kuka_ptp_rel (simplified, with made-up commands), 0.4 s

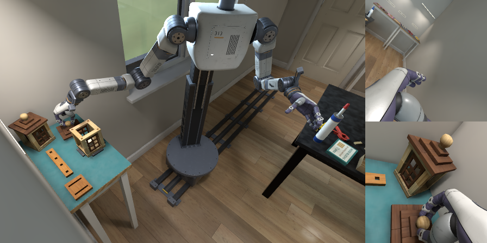R joints -15 27 65 86 5 -72 36, 160 -778 60, 0 -1 -100, -8 -100 1, 19, tips 13 29 124, 24 63 125, 7 63 125, -9 41 58, -21 41 52. L joints -7 23 -1 134 11 -40 99, 527 208 319, 69 -71 -13, -72 -69 -1, 96, tips 15 12 123, 21 -106 124, 4 -106 125, -13 -107 122, -28 -104 102. Torso joints 803. Base. Camera 971 -423 815, -68 21 -70, 22 97 8

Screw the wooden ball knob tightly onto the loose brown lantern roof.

R: PTP_REL {A1 14.56, A2 3.44, A3 -2.36, A4 -10.49, A5 -23.14, A6 -16.37, A7 30.40}
R: GRIP(3.3)
R: SET_thumb({thumb_x 1.0, thumb_y 0.2, thumb_z -0.1})
R: SET_ring({ring_x -0.7, ring_y 1.6, ring_z -2.4})
R: SET_little({little_x -0.2, little_y 0.5, little_z -1.0})
L: PTP_REL {A1 -0.18, A2 0.01, A3 0.08, A4 0.19, A5 -0.01, A6 0.03, A7 0.01}
